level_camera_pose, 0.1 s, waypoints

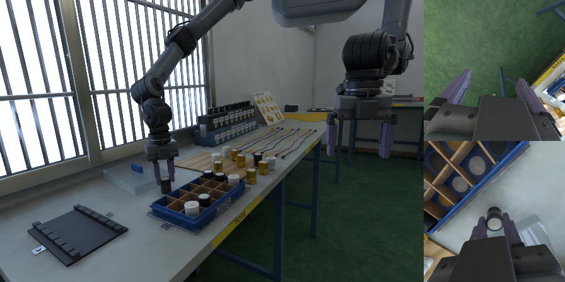R -168 285 698, 0 100 0, -91 0 -41, 34. L 313 162 496, 0 100 0, -96 0 27, 94. Base. Camera 332, -1 24 97, 100 6 0
R458571425500600500409500459034 L578540374500600500404500527094 B500500500

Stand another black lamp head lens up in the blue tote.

R458565424500600499409500460000 L578541374
